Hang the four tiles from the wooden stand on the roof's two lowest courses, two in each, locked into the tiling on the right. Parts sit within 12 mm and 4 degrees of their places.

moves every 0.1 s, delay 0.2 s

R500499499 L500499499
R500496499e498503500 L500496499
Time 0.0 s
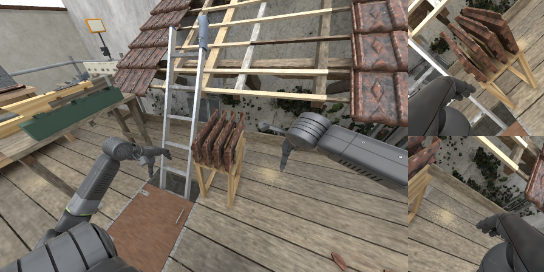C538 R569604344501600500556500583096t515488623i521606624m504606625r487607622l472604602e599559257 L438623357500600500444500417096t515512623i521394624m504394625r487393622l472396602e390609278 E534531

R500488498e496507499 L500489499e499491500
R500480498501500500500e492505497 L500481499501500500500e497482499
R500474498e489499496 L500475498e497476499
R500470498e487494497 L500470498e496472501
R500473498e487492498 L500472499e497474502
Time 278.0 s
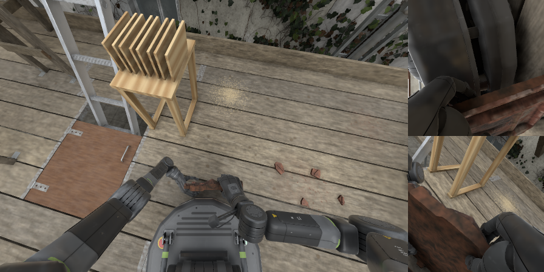C569 R518660255489599496481502598013t516536624i521565627m504562626r486560622l469573612e607606223 L489714259586550505497496600048t515485624i521422625m504422625r488421622l472419609e443619245 E500540

hold
Lt502485500i500506501m499507501r499509500l500512501
Lt501482500i501506501m499506502
Lt502479498i501506501m500507501r500509500
Lt502477495i500506501m500508500r500507500l501504499
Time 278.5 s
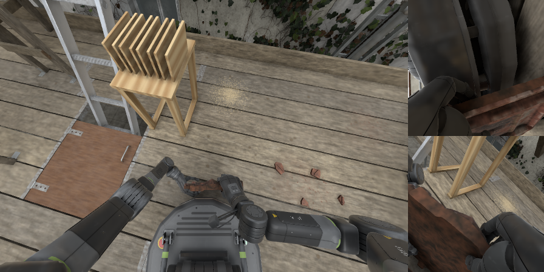C569 R518660255489599496481502598013t516536624i521565627m504562626r486560622l469573612e607606223 L489714259587550505497496600037t516477625i521425626m504425626r487426622l471426610e443619246 E500540

Lt502475494i500506501m500509499
Lt501476494i500507500m500509499r500506499
Lt501475493i500509499m501510498r501510497l501502499
Lt500474492i499510498r502512496l501503499
Lr502512496l502504499
Lr502512496l502504499
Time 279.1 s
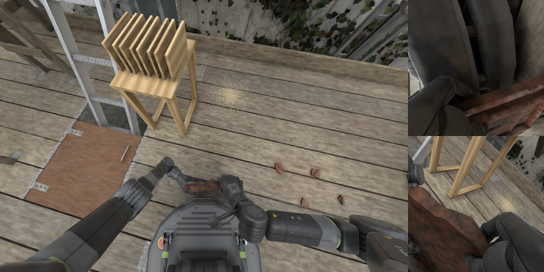C569 R518659255488599496481501598013t516536624i521565627m504562626r486560622l469573612e607606223 L489714259587550505497495600025t515471626i522431628m503431628r487432623l472432609e443619246 E500540

Lt501473492i500508499l502504500
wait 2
R496509494499499502500e501499500 L499500499500500501500
R499509492500499503500 L499500498501500501500
R502510492500499504500 L498500497
R502509492499498504500 L497499497501499501500
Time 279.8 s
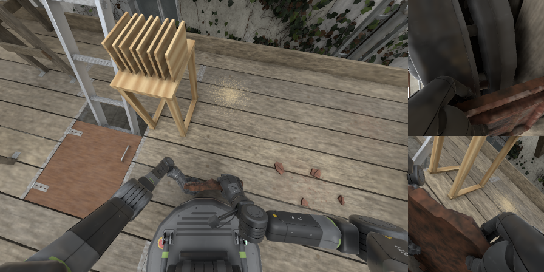C569 R518659255488599497481501598013t516536624i521565627m504562625r486560622l469573612e608606224 L490714259587550505497495600025t515472626i522432628m504432628r488433622l473433609e443619246 E500540

R499508494499499503500
R496507495499499502500
hold
hold
hold
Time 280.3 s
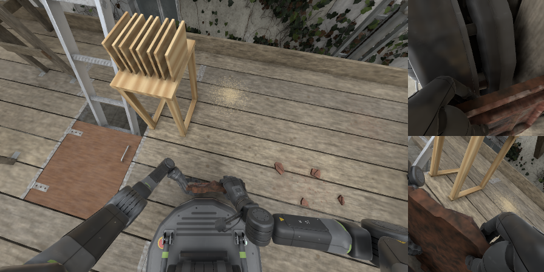C569 R520660254483599497480499598013t516536624i521565627m504562625r486560622l470573612e612603222 L490714258586550507497492600025t515472626i522432628m504432628r488433622l473434609e439621240 E500540

Rt501513496i500495499m500497499l501497500
Rt499500500i500499500m500499500l500500501
Rt500499500i500501500m500501500r500501500l500501500
Rt500499500i500502500m500502500r500502500l500502500
Rt501500500i501503500m500503500r500503500l500502500
Rt501500499i500503500m500504500r500504500l500502500
Rt500492499i500506499m500508500r500509500l498515497
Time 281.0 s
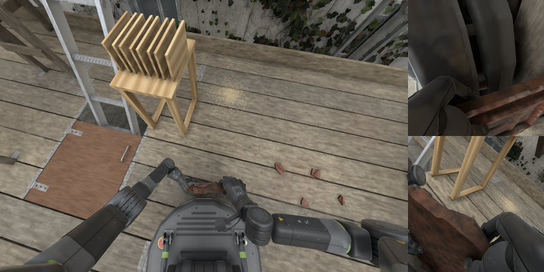C569 R520661253483598497480500598018t515532625i520567627m504563625r486561622l469573613e612603221 L490714258586550507497492600025t515472626i522432628m504432628r488433622l473434609e439621240 E500540

Rt499486500i500511498m500512500r501513500l500521494
Rt499482501i501516498m500514500r501511500l503529488
Rt500484500i501518498m500513500r501514500l505521490
Ri501514498m500508500l503518489
Ri502511499l504512491
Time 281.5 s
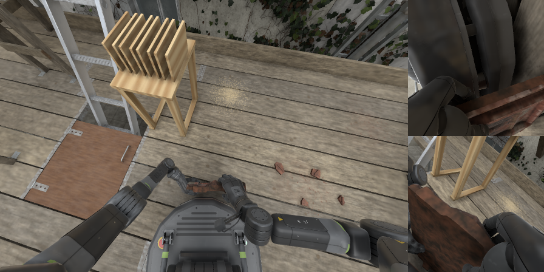C569 R520662253483598496480500598043t515519625i520578625m504577626r487575622l469595607e611603221 L490714258586551507497492600025t516472627i522432628m504433628r489434622l473434609e439621240 E500540

Rl503508494
Ri502505500l502504496
Ri502503500l503501499 Lr498501499l498496500
Ri502502501l503500500 Lr497501499l497493500
R498499500i503501501l502498501 Lr497502499l497493500
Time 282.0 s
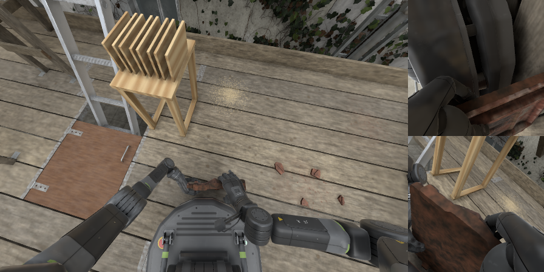C569 R520662253483598496480500598062t515509624i520589624m504584626r488584622l473615595e611603221 L490714258586551507497492600025t516472627i522432628m504433628r488434622l473435609e439621240 E500540

R498499502i503500501l502497502 Li499509498m500509497r499505498l500499500
R498494503497501499500i502499501l502496503 Lr501507498l502503500
R498484502492503496500l500495504 Lt499474492r503508498l502504500
R499476502488505493500i501498500l499495504
R500474501486505492500
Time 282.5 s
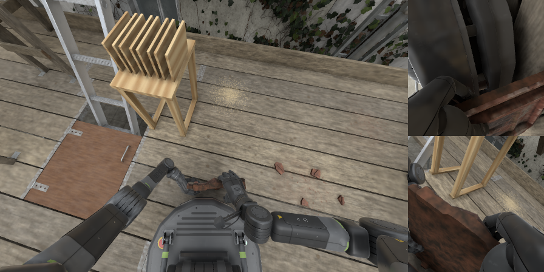C569 R520661254484599493481504598062t515509624i522588625m504584626r488584622l473611597e611603222 L490714258586551507496493600024t516471626i522431628m504432628r485433622l472431609e439621240 E500540

R500474501486505492500i500496500l499495503e482509524
R500474500486505492500i500495500l500495503e480509526 Lr501502500
R502475502485505492500i499494500l500496503 Lr501504499
R504476503485505492500i499493500l500497502 Lr501505499
R510480511488506493500i499494500l500496502 Lr501508498
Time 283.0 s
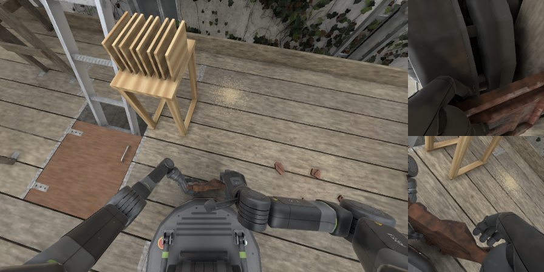C569 R521648254496596471493529595062t515509624i523588625m504584626r488584622l472603603e603607232 L490714258586550507497493600024t516471626i522431628m504432628r487432622l472432609e439621240 E500540

R521488523491507495500i499500500l500497502 L500499498r501509497
R530495532493507496500l500497501 Lr501510496
R533498535494507496500l500497502
R534499533495508496500i500501500l500497501
R539502531496508496500l500498501
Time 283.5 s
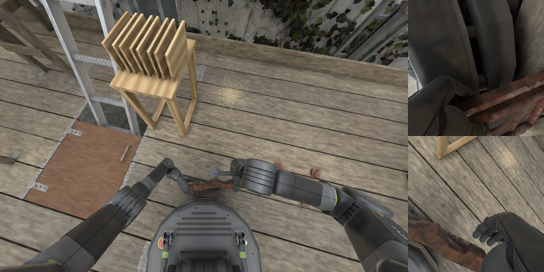C569 R531641263501589454507546588060t515509624i521583625m504584626r488584622l472596607e601606240 L490714258586550507497493600024t517471626i522431628m504432628r488434622l472432609e439621240 E500540

R545506526497508496500l500497501
R549510521498509496500l500497501e528478490
R551513516499509496500l500496501e527477487
R553514515499509495500l500497501
R554514514499509495500l500496501
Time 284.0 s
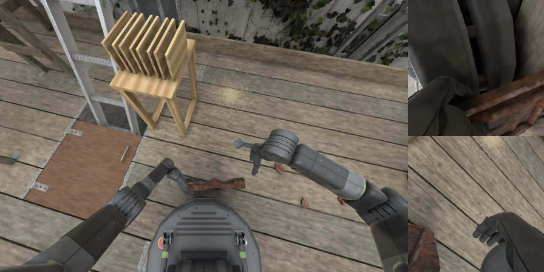C569 R553644277499585448524551583060t515509624i521584625m504584626r488584622l472592608e612596239 L490714258586550507497493600024t517471626i522431628m504432628r487434622l472432609e438621239 E500540

R553513514500508495500
R541510511500506496500
R521505505500503498500 Lr500502500
Lr500503500
Lr500505500
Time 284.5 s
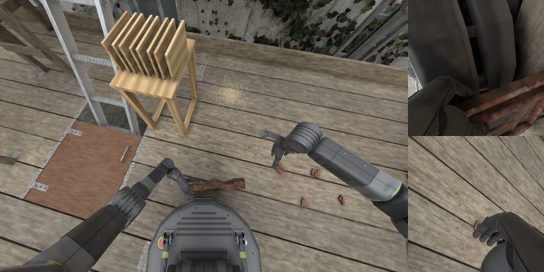C569 R577651284498584447538550578060t515509624i521584625m504584626r488584622l472587609e622587233 L489714258586551507497493600024t517471626i522431628m504432628r487434622l472432609e438621239 E500540

Lr501507499
Lr501509498
Lr501510497
R498498500
hold
R498498499
hold
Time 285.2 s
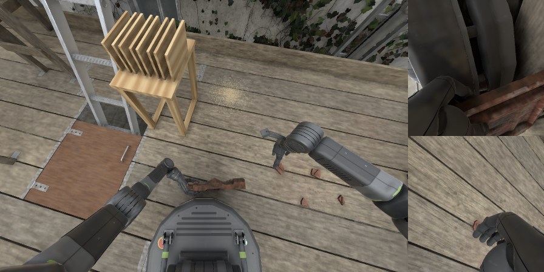C569 R577651284498585447538550578060t515509624i521584625m504584626r488584622l472587609e622587232 L489714257586550506497493600024t516471626i522431628m503432628r487433622l472432609e438621239 E500540

hold
hold
R500506496496507501500t500501500m500499500r500496500l500495500
R499513493493514502500t500508500i500496500m500498499
R499516491491517502500t500502500i500498500m500498500r500498500l500499500
R499515491490517502500t500505500i500497500m500498500r500499500l500500499
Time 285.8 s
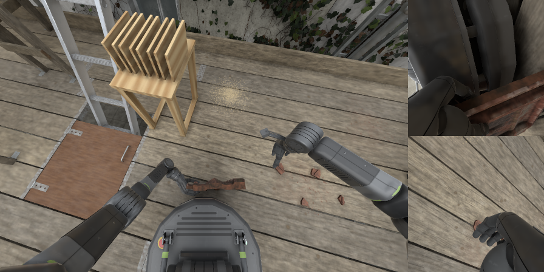C569 R577651283496584445540551576060t515509624i521584625m504584626r488584622l472585609e622587232 L489714258586550506497493600024t516471626i522431628m503432628r487433622l472432609e438621240 E500540

R499514491490516502500t500513499i500492500m500495500l500499500
R498514491491516501500t500501500i500499500m500499500l500499500
R498513490491517500500t500496500i500501500m500499500
R498513490490517500500
R497512492490516500500
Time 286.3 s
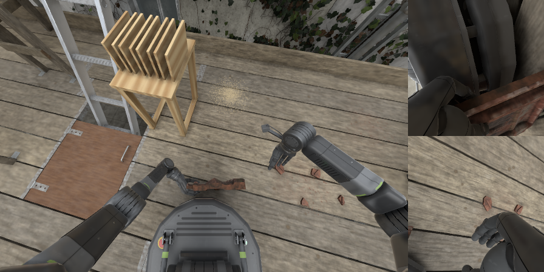C569 R575659278476573436557564551042t516521624i521577625m504580625r488581622l472582609e618593232 L489714257586550506497493600024t516471626i522431628m503432628r487433622l472432609e438621239 E500540

R497511492490516500500e493507503
R496510491490516500500
R497510491490516499500
R496510491490516499500
R496509492490516498500
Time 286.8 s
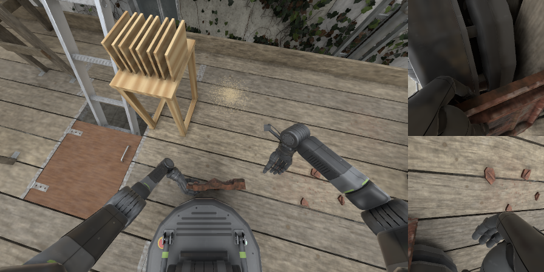C569 R573666274456561434568571520051t515514624i521580625m504580625r488581622l472582609e614597233 L489714257586550506497493600024t516471626i522431628m503432628r487433622l472432609e438621239 E500540

R496509492490516498500
R496508492490516498500
R496508493490515498500
R495508493489515498500e493504505
R495507494489515497500e496501507
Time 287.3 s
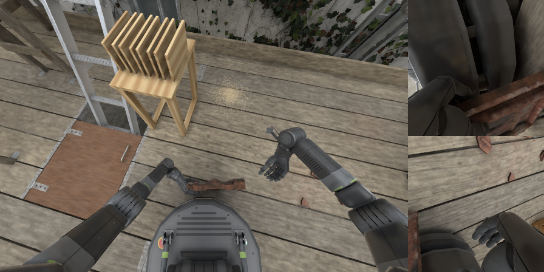C569 R571671270439551439571569487051t515514624i521580625m504580625r488581622l472582609e610601233 L489714257586550506497493600024t516471626i522431628m503432628r487433622l472432609e438621239 E500540

R496506494489515497500e496502506
R495507494489515497500e493505503
R495507494489515497500e494503504
R495506494489515497500e495501505
R496505494488515497500e495502505
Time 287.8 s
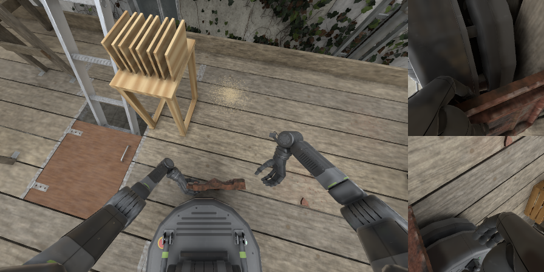C569 R568675267426543449566560455051t515514624i521580625m504580625r488581622l472582609e607603235 L489714257586550506497493600024t516471626i522431628m503432628r487433622l472432609e438621239 E500540

R496505495488515496500
R496505495488514496500
R495505495488514496500e493504504
R495505495488514496500e495502506
R496504496488514496500e494502505
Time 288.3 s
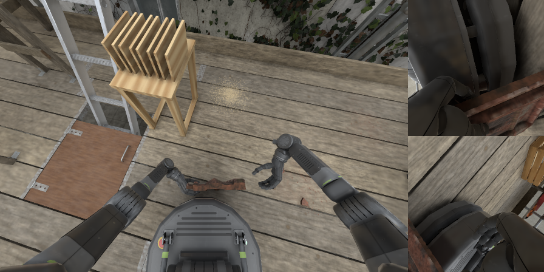C569 R566678265416539461553544428051t515514624i521580625m504580625r488581622l472582609e604605236 L490714257586550506497493600024t516471626i522431628m504432628r487433622l472432609e438621239 E500540

R496504497488514496500
R496504497488513496500
R496504496487513496500
R496504497487513496500
R496504497487513496500
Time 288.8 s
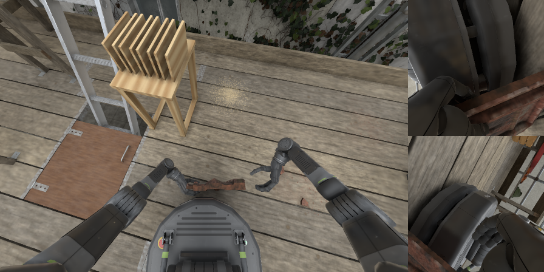C569 R563681264411538475535522409051t515514624i521580625m504580625r488581622l472582609e601607238 L489714258586550506497493600024t516471626i522431628m503432628r487433622l472432609e439621240 E500540

R497503498487513496500
R495504498488512496500
R489507497492508497500
R483511496
R480514496
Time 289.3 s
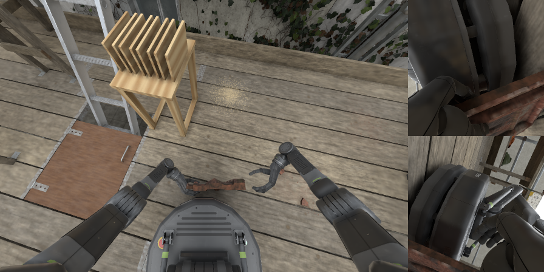C569 R561684263409540487514498401051t515514624i521580625m504580625r488581622l472582609e596610239 L489714258586550506497493600024t516471626i522431628m504432628r487433622l472432609e439621240 E500540

R479515497
R478514497
R480512497
R487508498
hold
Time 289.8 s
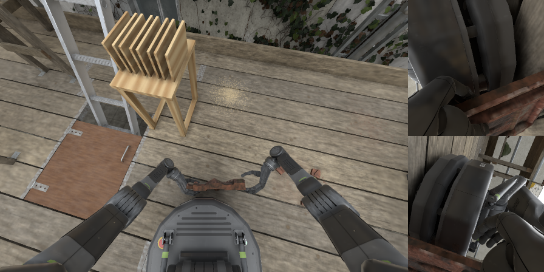C569 R552691262409540488511495401051t515514624i521580625m504580625r488581622l472582609e588613242 L490714258586550506497493600024t516471626i522431628m504432628r487433622l472432609e439621240 E500540

hold
hold
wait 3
R501498500
hold
hold
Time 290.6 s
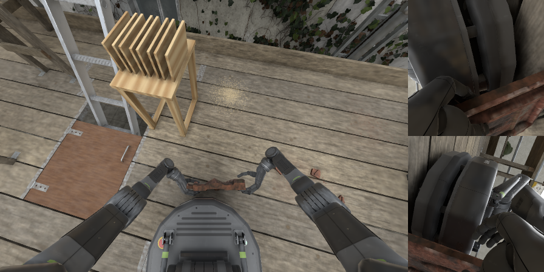C569 R548694261409541488511495401051t515514624i521580625m504580625r488581622l472582609e585614243 L490714258586550506497493600024t516471626i522431628m504432628r487433622l472432609e439621240 E500540

hold
R491501497501501500500
R483504496501502500500
R479506495501502499500
R481505497501502499500
R482506497
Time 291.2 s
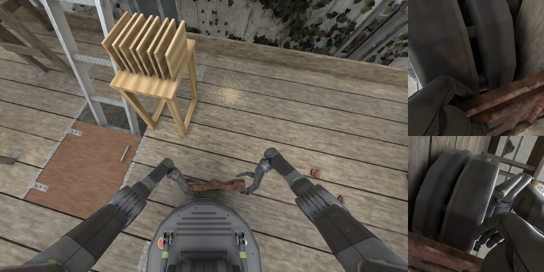C569 R545695260409541489510496401051t515514624i521580625m504580625r488581622l472582609e584615241 L490714258586550506497493600024t516471626i522431628m504432628r487433622l472432609e439621240 E500540

R482507498
R481507498
R482507498
R482507498
R483506498
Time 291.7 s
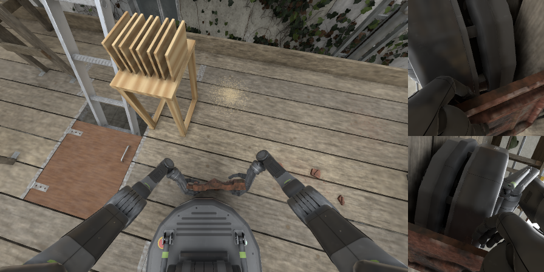C569 R536699259409541491508497400051t515514624i521580625m504580625r488581622l472582609e579617241 L490714258586550506497493600024t516471626i522431628m503432628r487433622l472432609e439621240 E500540

R490503498
R496500499
hold
hold
R500499500t501515501i500493501m500493501r499491500l499488501
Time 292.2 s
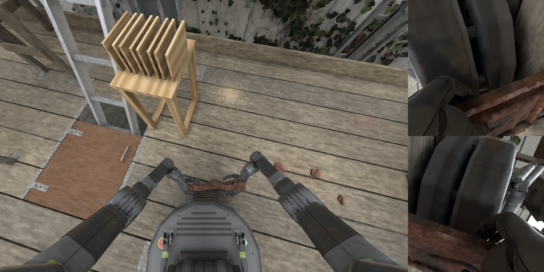C569 R529701259409541491508497400051t515514624i521580625m504580625r488581622l472582609e573618243 L490714258586550506497493600024t516471626i522431628m504432628r487433622l472432609e439621240 E500540

Rt501517501i501494501m500494502
Rt502523497i501494501m500493501r500492500l500488500
Rt503525494i501494501m500492500r500492500l501493499
Rt503526492i500494500m500491499r501492500l502493499 Lr501502499
Rt502526493i499492500m500491499r500492500l502490499 Lr501503498
Rt501526492i499491499m500490498r501491499l503489498
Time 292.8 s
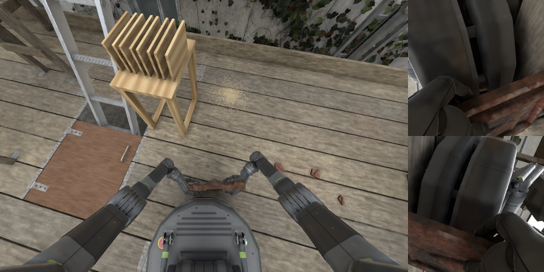C569 R529702259409541491508498400029t516529625i522572627m504572627r487572622l471571610e573618243 L490714258586550506497493600024t516471626i522431628m504432628r487433622l472432609e439621240 E500540

Rt500526492 Lr501506497
Rt499527492i500490499 Lr501508497
Lr501509497
hold
hold
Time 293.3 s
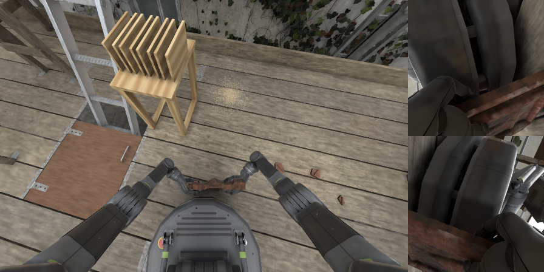C569 R529702259409541491509498400027t516528626i522570628m503570628r487569623l471569610e573618243 L490714258586550506497493600024t516471627i522431628m504432628r488433621l472432609e439621240 E500540

R500493501500501500500 L500493500
R500487501501501500500 L500487501501500500500
R500480501502501501500e526499482 L500480502504500499500
R500473502504501501500 L499474504506500498500
R500469504507501501500i499489498 L499471506507500499500
R501468505509501501500t494525492i499487498r500494499 L498466508509499499500
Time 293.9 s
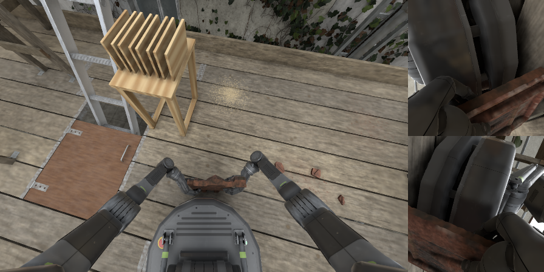C569 R529698258410542492509500400026t519529626i523571628m504569628r488567623l473566609e579618237 L490711257586551507497491600025t519471627i522430628m504432628r488435621l472432609e432622233 E500540

R503462507513501501500i499486498l501497499 L498463512513499499500e470495482
R502461509516501500500r500493499 L499463515516499498500e472493485
R502463511518501500500 L500465518518499498500e476494488
R503467513518501501500 L499467519519499499500e479495489
R503468514519501501500 L500467521520499499500e482495491
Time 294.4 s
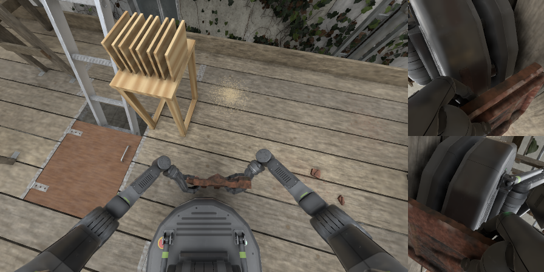C569 R530684261410543499509519402026t520530626i522572629m503569628r487566623l474564609e594615226 L490696263586549515498473596025t520471627i522429628m504432628r488437620l472432609e418621224 E500540

R503468515520501500500 L500468523521499499500e485494493
R502469514521501500500 L499469522521499498500e486495493
R502470514521502501500 L499469522521499498500e488495494
R502472515520502501500 L499469522521499499500e489495495
R503473515520501501500 L500470522522499499500e491496495
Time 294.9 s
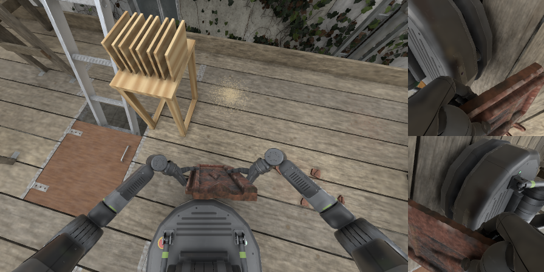C569 R530671268410541514510551414026t520530626i523573629m503570628r487566624l474564609e605609219 L490681274586540531498442581025t520470627i522428628m504431628r488435621l472432609e409618219 E500540

R502474515520501501500 L500470521522499499500e492497495
R502475514521501500500 L499471521521499499500e493497495
R502475514521502501500 L499471521521499498500e494497496
R502476515520502501500 L500471520521499498500r499501501e496497496
R502478515520501501500 L499471520522499499500r499503501e497498495
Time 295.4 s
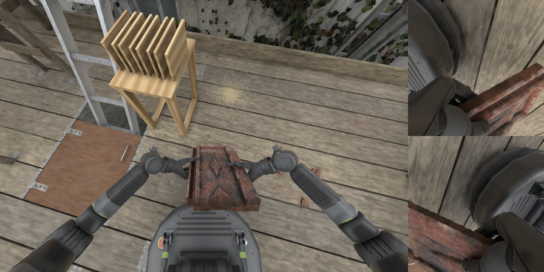C569 R531660275409533527510578438026t518530626i523573629m503570628r487568624l473566609e611604213 L491667284586527543499417555025t519469626i522428628m504430628r488434621l472432609e405616216 E500540

R502478515520501501500 L499472520522499499500r499506501e498499496
R501480515520502501500 L500473519522499499500i499515498m501514496r500508500e499499496
R501480516520502501500t498525492 L500474519522499498500t498478493r501511498
R501481515519501501500 L500474518521499498500t498477492i499516497r501512496
R501483514518501501500 L500476517520499498500
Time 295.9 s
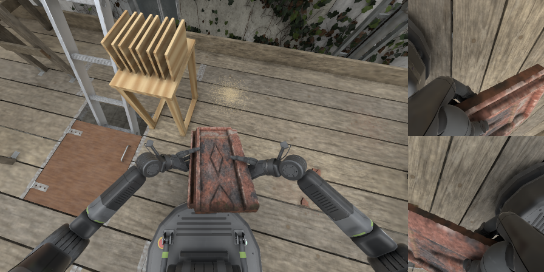C569 R531652283409521537509595470026t517530626i522573629m503571628r487569624l473567609e614601207 L491655294586511549499403523025t517467626i522426629m503428629r486431624l472432609e403615213 E500540

R501485513517502501500 L500478516519499499500
R501487512514502501500 L499480514516499499500
R501490508508501501500 L499486509510499498500
L499490505505499498500
hold
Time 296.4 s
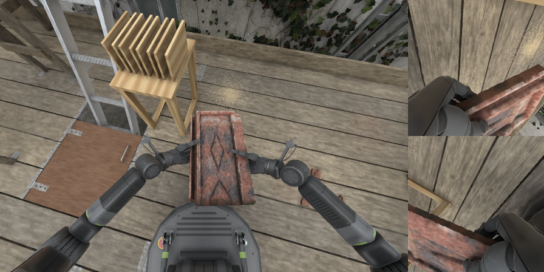C569 R532647289409508541509600501026t516530626i522573629m503571628r487569624l473568609e613601203 L492646301587495550499400491024t517467626i522426628m504428629r486431623l472432609e404615212 E500540

hold
R500493501
R500492501 L499492502
R500488501500502501500e499497500 L499488503502499498500e503497499
R500482502e496492498 L499482503e507492496
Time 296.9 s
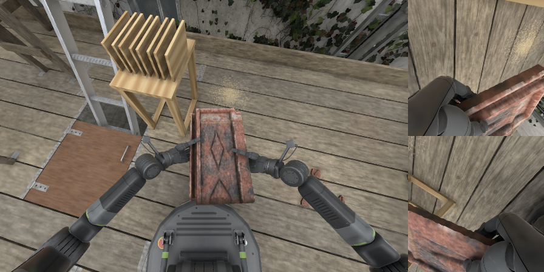C569 R532646290409507541509599504026t516530626i522573629m503571628r487569624l473568609e613601203 L492645302586493550499401488024t517467626i521426628m504428629r486431623l472432609e404615212 E500540

R500476502500501502500e494487497 L499476503e510485495
R501473502e492482498 L499473502e510479495
R501471502499501501500e492479498 L499471502502499499500e510475496
R500467502e493477498 L499467503e510474496
R500466501e494477498 L499466503e509474496
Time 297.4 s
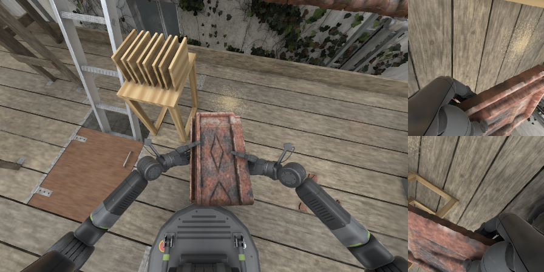C565 R532649297409505541509599506026t516530626i522573629m503571628r487569624l473568609e611607208 L492648309586492550499401487024t516467626i521426628m504428629r486431623l472432609e407621216 E500540

R500468501e494477498 L499469502e508475497
R500471501e494477499 L499472502e507474498
R500473501e494477499 L499473502e506474499
R500472501e494477499 L499472502e506474499
R500473500e494477499 L499474501e506474499
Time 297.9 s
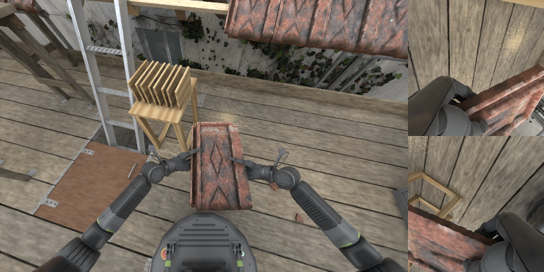C559 R532654309409506542509599506026t516530626i522573629m503571628r487569624l473568609e608614217 L492653321586492550499401486024t517467626i521426628m503428629r486431623l472432609e411626225 E500540

R500473500e495477499 L498473501e506474499
R500472501e495477499 L498472502e506475499
R500471502e495477500 L499472502e506475499
R501474501e495478500 L499475502e506475499
R500473500e495478499 L499474501e505475499
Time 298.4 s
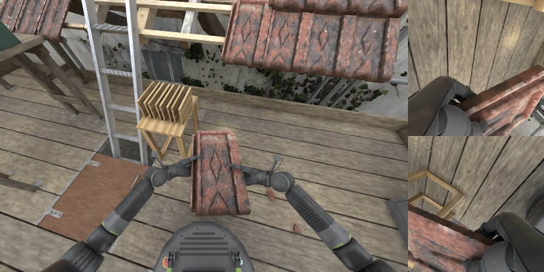C554 R532659320409506542509599506026t516530626i522573629m503571628r487569624l473568609e605619226 L492658332587492550499401486024t517467626i521426628m503428629r486431623l472432609e414629234 E500540

R500473501e495478499 L498473502e505475499
R500471501e496477500 L498472502e506475499
R500473500e496477500 L498474501e506476499
R500473500e496478500 L499473501e505476499
R500474500e495478500 L498475501e505476499
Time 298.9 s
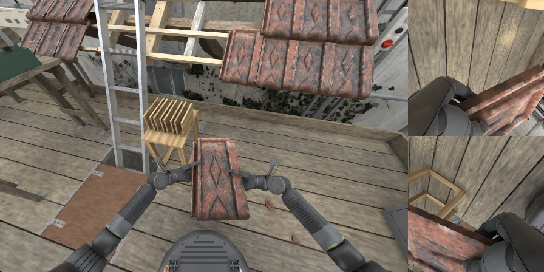C550 R532663329409506542509599506026t516530626i522573629m503571628r487569624l473568609e602622234 L492662341587492549499401486024t517467626i521426628m503428629r486431623l472432609e417631243 E500540

R500473501e496478500 L499474502500500498500e506476499
R500473501e496478500 L499474501e506477499
R500472501e496478500 L499472501e505477499
R500472501e496478500 L498473501e505477498
R500473500e496478500 L498474501e506477499
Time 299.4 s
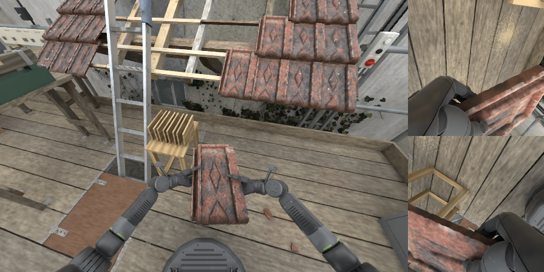C546 R532667336409506542509599506026t516530626i522573629m503571628r487569624l473568609e599625241 L492666348587492549499401487024t516467626i521426628m503428629r486431623l472432609e419632249 E500540

R500475499498501501500e496479500 L499476500500499499500e506478498
R501473500e496479500 L499474500e506478498
R501474500498501501500e496479500 L499474500e507478498
R500476500e495479500 L498477500e508478498
R500480500e493480500 L498481500e509478499
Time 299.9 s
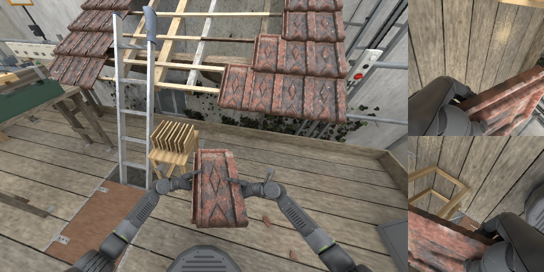C544 R532668342409506542509599505026t516530626i522573629m503571628r487569624l473568609e597626246 L492667354587492549499401487024t516467626i521426628m503428629r486431623l472432609e422634254 E500540

R500484500e493487500 L499485500e508485499
R501489500e495494500 Le507493499
Re498500501
hold
R500493500
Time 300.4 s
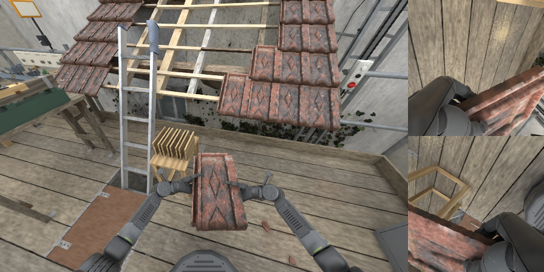C542 R532672345409506542509599505026t516530626i522573629m503571628r487569624l473568609e593627248 L492671357587492549499401487024t516467626i521426628m503428629r486431623l472432609e426634256 E500540

L498493500
hold
R500491500 L498492500
R499482500 L497483501
R497471501500501501500 L495471501501499498500
R495462503 L493461502502499498500
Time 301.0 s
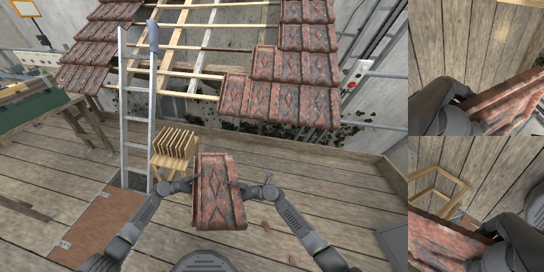C542 R532671345409506542509599505026t516530626i522573629m503571628r487569624l473568609e593628248 L492670357587492549499401487024t516467626i521426628m503428629r486431623l472432609e426634256 E500540

R494459503501500501500 L492459502503499499500
R493455503502500501500 L491455503504499499500
R492453503502500501500 L490453503503499498500
R491450504502500501500 L489450503504499498500
R491449504502500501500 L489448503504499498500
